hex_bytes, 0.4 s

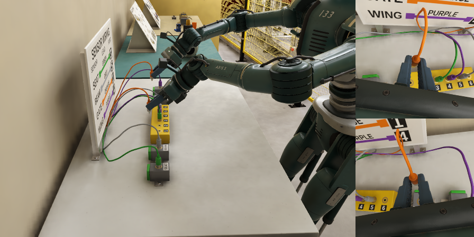R -94 433 1252, -73 65 -20, -24 2 97, 14. L -82 433 951, -73 66 18, 23 -1 97, 13. Base. Camera 568, 0 45 89, 100 0 0

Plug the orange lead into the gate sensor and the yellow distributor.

5ED7B7820800800800FFE5FF856821800800800FFF800800800
